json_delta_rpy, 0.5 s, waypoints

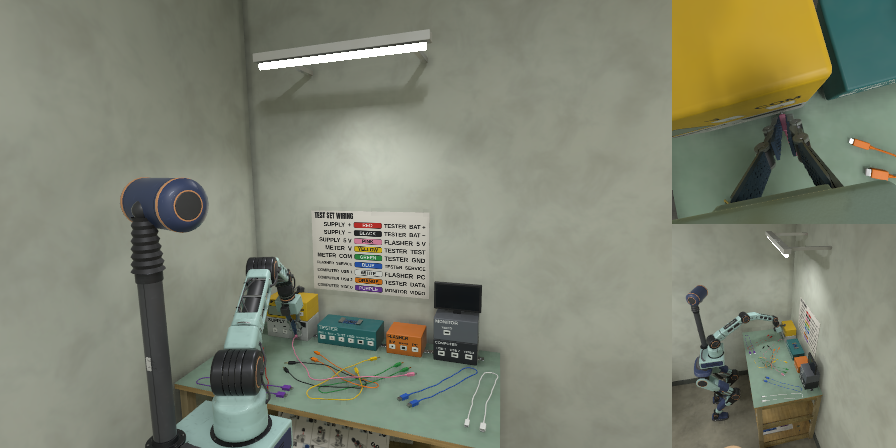R 745 214 792, 35 0 -94, 0 -100 0, 10. Base. Camera -755 -580 1510, 92 37 -15, 37 -93 -3

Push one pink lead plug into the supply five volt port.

{"arm": {"position": {"x": 17.9, "y": 0.1, "z": 0.1}, "rotation": {"roll": 0.1, "pitch": -1.0, "yaw": 0.0}, "grip": 0.00}, "base": {"forward": 0.1, "left": 0.0, "turn_left": 0.0}}
